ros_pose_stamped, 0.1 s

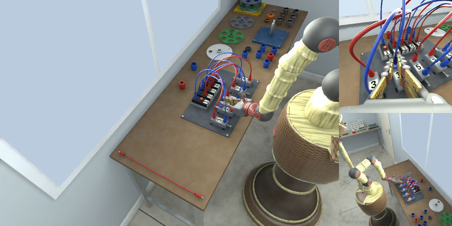R 475 -90 949, 70 -52 -49, -58 -81 3, 12. Base. Camera 378 822 2012, 27 -57 -78, -95 -30 -11
pose: {position: {x: 0.4753, y: -0.0900, z: 0.9494}, orientation: {x: 0.825, y: -0.256, z: 0.476, w: 0.165}}
gripper: {position: 0.0122}
base: {forward: 0.0000, left: 0.0000, turn_left: 0.000}

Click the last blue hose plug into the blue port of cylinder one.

pose: {position: {x: 0.4768, y: -0.0903, z: 0.9440}, orientation: {x: 0.825, y: -0.255, z: 0.476, w: 0.166}}
gripper: {position: 0.0000}
base: {forward: 0.0000, left: 0.0001, turn_left: 0.000}
